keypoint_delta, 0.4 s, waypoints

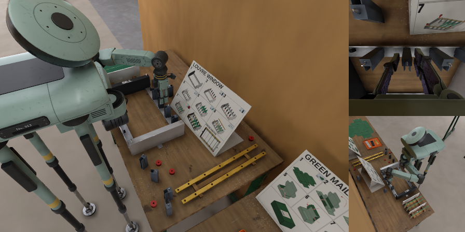R -69 795 899, 0 100 -1, 47 -1 -89, 36. Base. Camera 871, 0 72 69, 100 0 0

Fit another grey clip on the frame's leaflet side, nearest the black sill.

R500495500502499496498499504 B500500500
